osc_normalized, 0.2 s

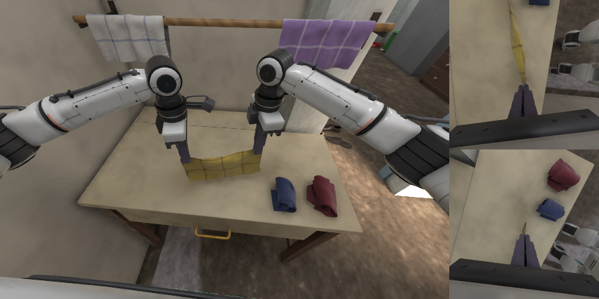R 518 -63 947, -1 0 -100, -97 -24 1, 2. L 460 159 947, 0 0 -100, -97 -24 0, 2. Base. Head 6 49. Camera 148 8 1358, 66 7 -75, 10 -100 0

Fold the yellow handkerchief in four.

[0.043, 0.026, 0.038, 0.001, -0.010, 0.172, 1.00, -0.098, -0.023, 0.037, 0.001, -0.006, 0.182, 0.92, 0.000, 0.000, 0.000, 0.000, 0.000]
